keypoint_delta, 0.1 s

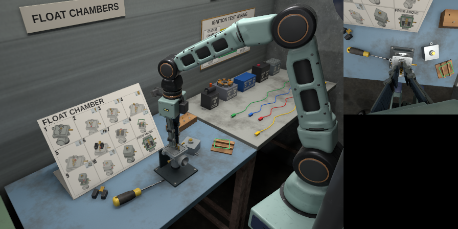R -8 568 761, 0 100 0, 44 0 90, 16. Base. Camera 719, -1 52 86, 100 3 0

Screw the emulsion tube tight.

R499500495516500498485500505
